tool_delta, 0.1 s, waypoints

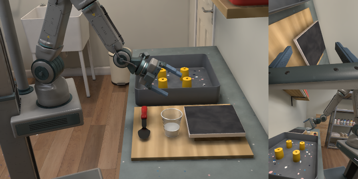R 117 577 1151, 85 51 -14, 47 -85 -24, 105. Base. Camera 734, -3 46 89, 100 6 0

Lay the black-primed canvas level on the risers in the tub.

R468498513482499493503 B500500500
